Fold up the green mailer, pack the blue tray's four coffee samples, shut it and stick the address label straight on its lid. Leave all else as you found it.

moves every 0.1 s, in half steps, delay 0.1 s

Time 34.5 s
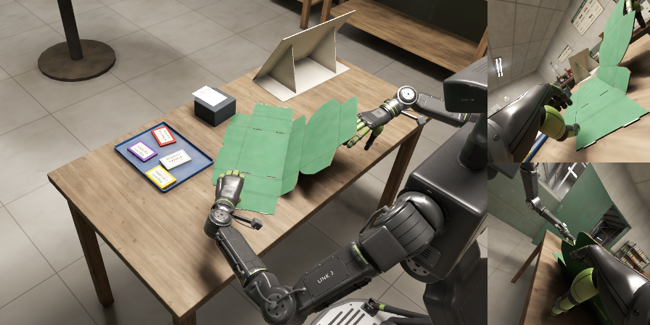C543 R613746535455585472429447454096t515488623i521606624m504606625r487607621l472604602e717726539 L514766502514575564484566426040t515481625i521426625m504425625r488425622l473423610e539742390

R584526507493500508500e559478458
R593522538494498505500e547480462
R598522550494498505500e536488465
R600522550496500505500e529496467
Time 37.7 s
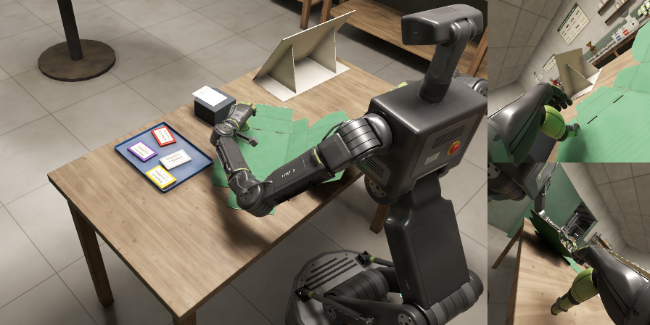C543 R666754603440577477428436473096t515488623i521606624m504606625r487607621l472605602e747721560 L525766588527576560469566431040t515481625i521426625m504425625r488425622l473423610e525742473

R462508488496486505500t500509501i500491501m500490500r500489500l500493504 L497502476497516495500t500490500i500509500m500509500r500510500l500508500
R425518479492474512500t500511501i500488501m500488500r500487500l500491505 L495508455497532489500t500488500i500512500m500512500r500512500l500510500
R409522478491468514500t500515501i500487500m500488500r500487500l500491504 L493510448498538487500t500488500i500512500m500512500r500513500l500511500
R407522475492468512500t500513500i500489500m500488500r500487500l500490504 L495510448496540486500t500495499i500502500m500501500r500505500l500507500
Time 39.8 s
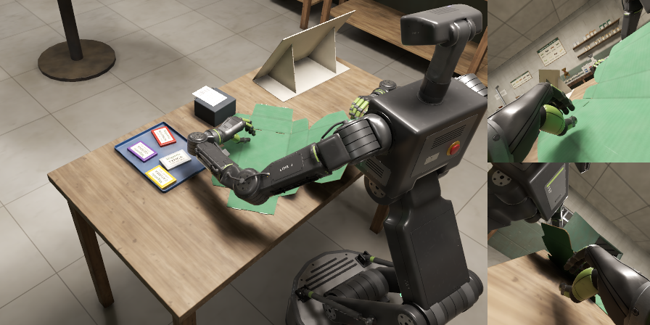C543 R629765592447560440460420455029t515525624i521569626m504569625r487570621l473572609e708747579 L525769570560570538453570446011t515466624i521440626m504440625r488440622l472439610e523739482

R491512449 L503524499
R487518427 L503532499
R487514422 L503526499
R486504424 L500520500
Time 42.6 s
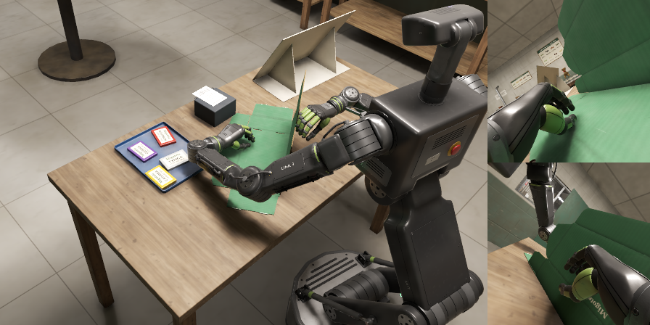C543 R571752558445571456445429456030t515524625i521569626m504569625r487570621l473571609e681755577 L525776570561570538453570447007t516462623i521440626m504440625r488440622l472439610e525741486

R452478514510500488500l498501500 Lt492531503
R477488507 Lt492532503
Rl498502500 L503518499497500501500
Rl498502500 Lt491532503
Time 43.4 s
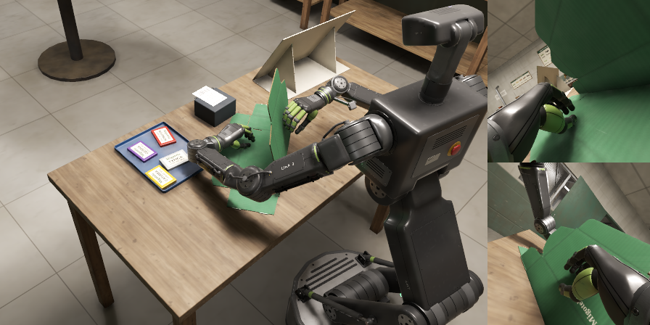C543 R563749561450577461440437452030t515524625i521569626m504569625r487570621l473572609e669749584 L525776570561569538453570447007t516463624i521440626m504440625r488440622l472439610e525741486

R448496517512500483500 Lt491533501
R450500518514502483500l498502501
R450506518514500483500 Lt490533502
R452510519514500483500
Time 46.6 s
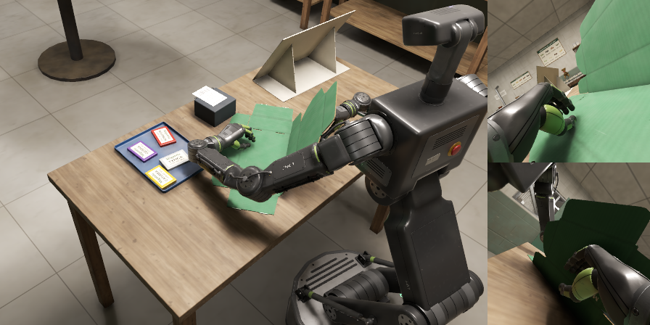C543 R587757564437561451452421462030t515524625i521569626m504569625r488570621l472572609e694757571 L526776570561569538453570447008t515464623i521440626m504440625r488440622l472439610e525741486

R538510587 Lt490531502
R530504599
R526502605501498498500
R525500602
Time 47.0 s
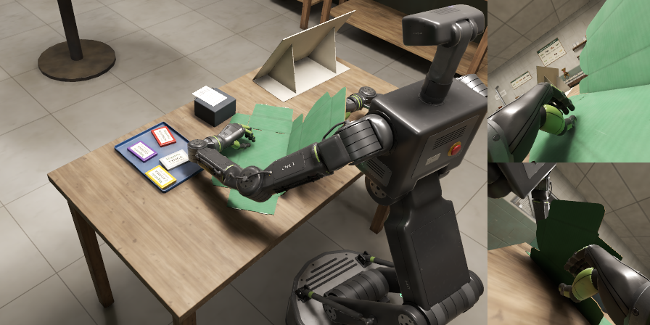C543 R596759582436558450454419464030t515524625i521569626m504569625r488570621l472572609e695755575 L526776570561569538453570447008t515464623i521440626m504440625r488440622l472439610e525741486

R525500602e474466550 Lt490530502
R518500577e479470541
R507500538
hold
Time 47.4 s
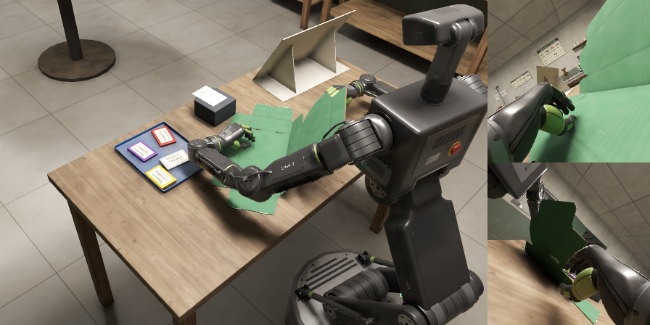C543 R602759602437558449455419463030t515524625i521569626m504569625r488570621l472572609e690748585 L526776570561569538453570447008t516464623i521440626m504440625r488440622l472439610e525741486

hold
Lt490529502
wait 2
R496502501
Lt490529503
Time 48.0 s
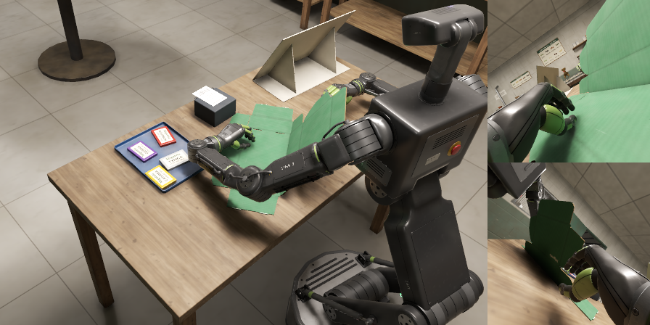C543 R602759603437559449454419463030t515524625i521569626m504569625r488570621l472572609e690748585 L525776570561570538453570447008t516463623i521440626m504440625r488440622l472439610e525741486

R498500499500498500500
Lt490528502
Lt490529502
L503506499t491544499i500488499m500488500r500488500l500489500
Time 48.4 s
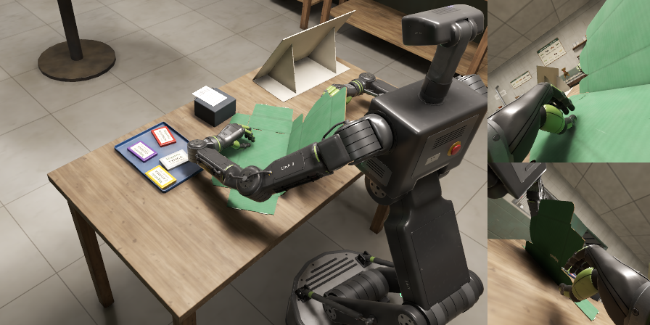C543 R602760603437559449455419463030t515524625i521569626m504569625r488570621l472572609e689748585 L525776570561570538453570447007t516463623i521440626m504440625r488440622l472439610e525741486

L503480499t491550498i500485499m500486500r500487500l501488500
L514460502497500510500t492548497m500488500r500488500e484488465
R498498499 L543454509496502526500t494536496l500493499
L569450513496502539500t498522496
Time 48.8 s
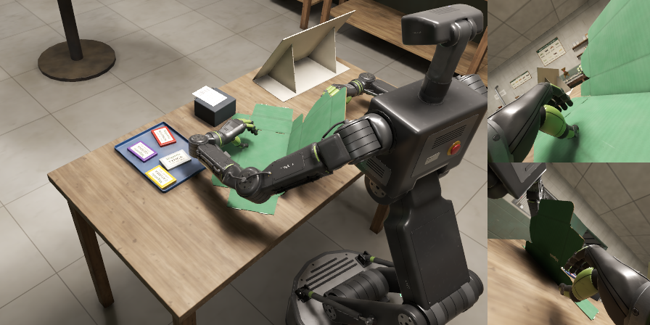C543 R602760604437559449455419463030t515524625i521569626m504569625r488570621l472572609e689748585 L527771571559572537451569446046t510489625i521427625m504427625r488427622l473427610e524739483

L588446513496508545500t502501500
L598440508493514550500t506479503
L599436500487520548500t506476503
L592432489486524544500t505479501
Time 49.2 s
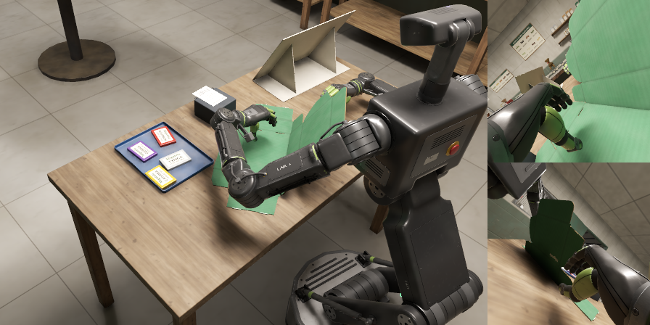C543 R601760603437559449454419462030t515524625i521569626m504569625r488570621l472572609e689748586 L542761574535589530428546448062t510502624i521425625m504426625r487425622l473423609e519734476

L579428476484530537500
L570426465482534530500
L558424455481536526500t500498500
L552422449483540522500e492450560
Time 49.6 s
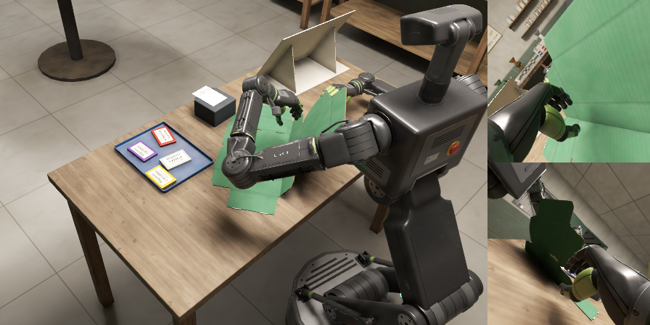C543 R601760604437559449454419463030t515524625i521569626m504569625r488570621l472572609e689748586 L557748571515598516411520459042t515482625i521425625m504426625r487425622l473423609e514724487

L546422445484542518500
L543422442485544514500
L542422440486544512500
L544422440488544511500e509450559
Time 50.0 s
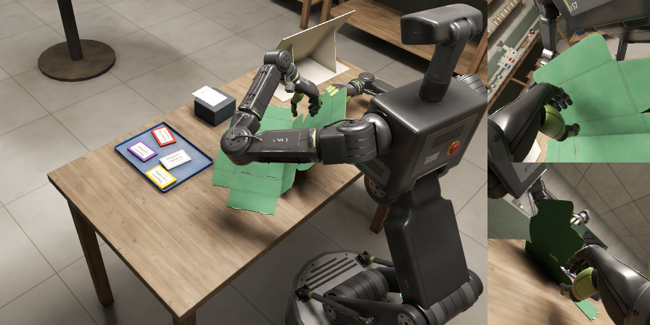C543 R601760604437559449454419463030t515524625i521569626m504569625r488570621l472572609e689748585 L567732560501600502401501486041t515481625i521425625m504426625r487425622l473423609e513714499

L551426443492542512500e506432554
L560432450495538515500e510416555
L577446468504528522500e527408569
L593462491512514529500
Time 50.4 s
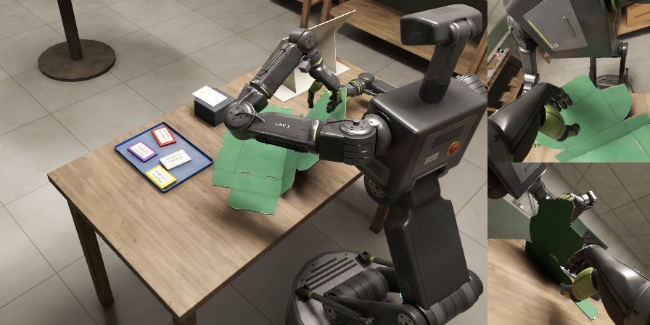C543 R601760604437559449454419463030t515524625i521569626m504569625r488570621l472572609e689748585 L579714546488599497403489521040t515481625i521425625m504426625r487425622l473423609e515699511

L600486515516498535500
L590502528517488533500
L555504519510490520500
L517500505
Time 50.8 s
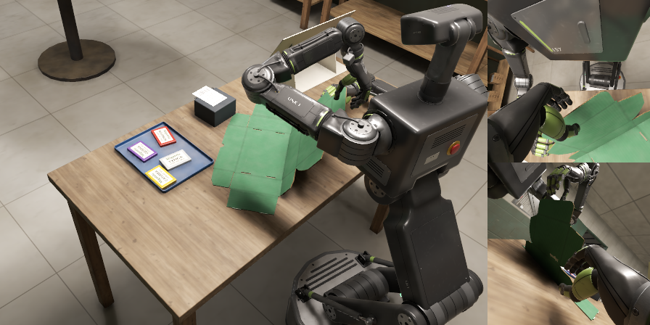C543 R601760604437559449455419463030t515524625i521569626m504569625r488570621l472572609e689748585 L598709549464593507409463521040t515481625i521425625m504426625r487425622l473423609e528682530

hold
hold
hold
hold
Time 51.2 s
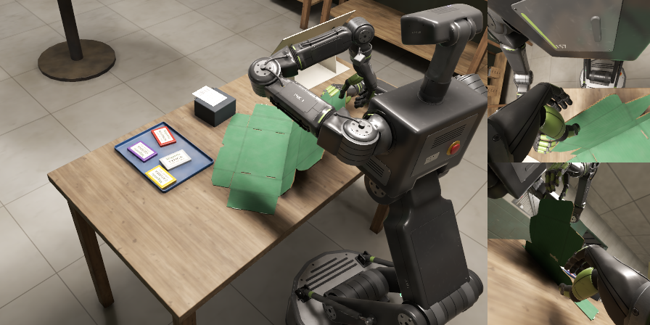C543 R601760604437559449454419463030t515524625i521569626m504569625r488570621l472572609e689748585 L600710550461592508410461518040t515481625i521425625m504426625r487425622l473423609e530681532

hold
L503500499
hold
L499498496
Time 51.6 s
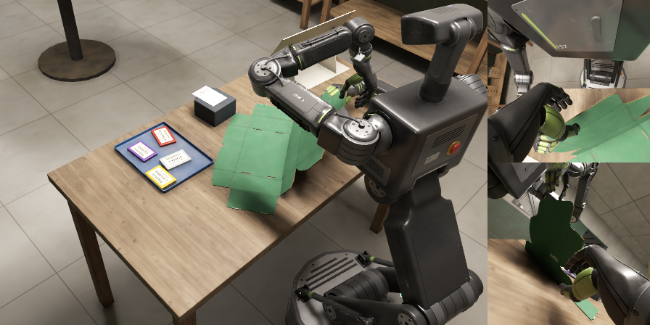C543 R601760604437559449455419463030t515524625i521569626m504569625r488570621l472572609e689748585 L600710550462592508410461518040t515481625i521425625m504426625r487425622l473423609e531681533

hold
L499498497
L496508499
L494524500
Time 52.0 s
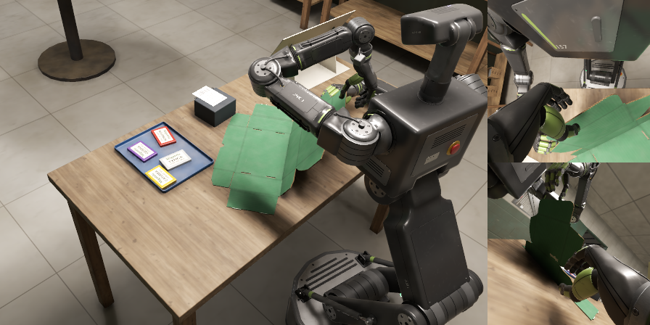C543 R601760604437559449455419463030t515524625i521569626m504569625r488570621l472572609e689748585 L600710550462592508410461518040t515481625i521425625m504426625r487425622l473423609e531681533

L489530501
L487526502
L487522500
L487520500
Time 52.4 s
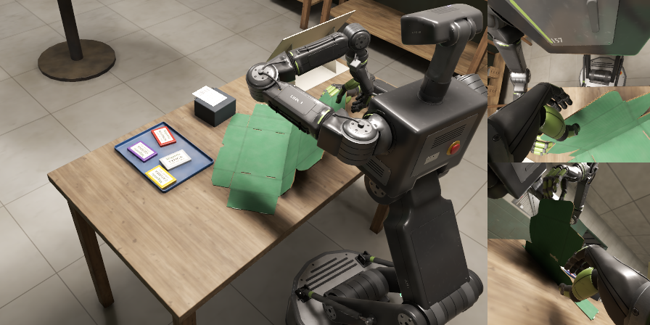C543 R601760604437559449455419463030t515524625i521569626m504569625r488570621l472572609e689748585 L598715551462592508410461518040t515481625i521425625m504426625r487425622l473423609e529685531

L490514499
hold
hold
hold
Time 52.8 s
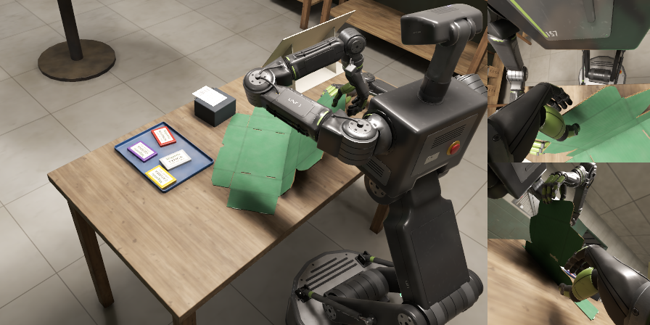C543 R601760604437559449455419463030t515524625i521569626m504569625r488570621l472572609e689748585 L596719551462592508410461518040t515481625i521425625m504426625r487425622l473423609e527688530

hold
hold
L499498497
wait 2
Lt500498500m500501500r500502500l500502500
Lt500494500i500504501m500505500r500506500l500506500
hold
Lt500494500i500505500m500505500r500506500l500506500
